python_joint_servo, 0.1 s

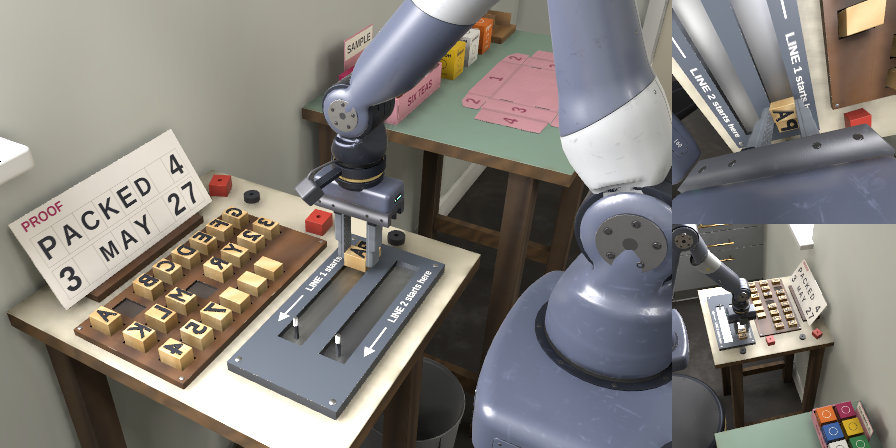R joints 2 30 113 -1 37 -91, 396 -11 35, 0 -1 -100, 100 -1 0, 33. Torso joints 459. Base. Camera 37 655 607, 42 -71 -57, -86 -50 -1
arm.servo_j([0.029, 0.526, 1.967, -0.011, 0.652, -1.584])
arm.gripper.move(0.033)
torso.move(0.459)
base.move(0.000, 0.000, 0.000)

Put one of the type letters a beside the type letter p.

arm.servo_j([0.029, 0.526, 1.971, -0.011, 0.647, -1.584])
arm.gripper.move(0.025)
